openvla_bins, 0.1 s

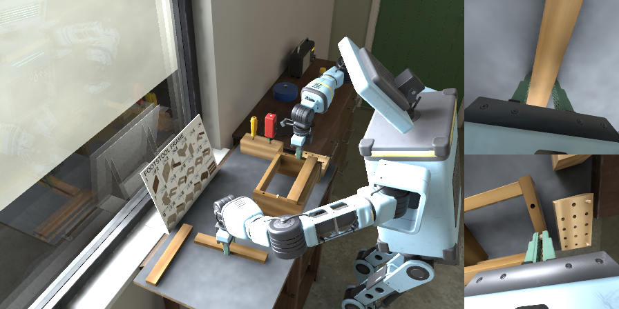R 286 4 1757, 3 78 62, 45 -57 69, 6. L -9 342 1525, 4 78 62, -37 59 -72, 41. Base. Camera 2078, -4 -78 -62

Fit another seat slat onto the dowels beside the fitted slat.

128 125 126 127 128 128 0 128 128 128 128 128 128 73 128 128 128
